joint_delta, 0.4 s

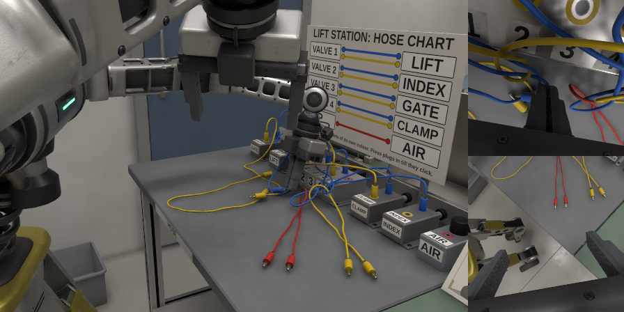R joints 134 68 -100 111 133 -85 -24, 358 -206 318, 10 51 -85, 96 -28 -5, 100. L joints 89 28 -102 51 107 -91 -138, 540 233 33, -24 -9 -97, 34 -94 0, 3. Torso joints 388. Base. Camera 287 -673 431, 12 94 -33, 99 -12 0

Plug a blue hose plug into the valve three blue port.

R500499500498501499500500 L481479506453490503474497 T499 B500500500
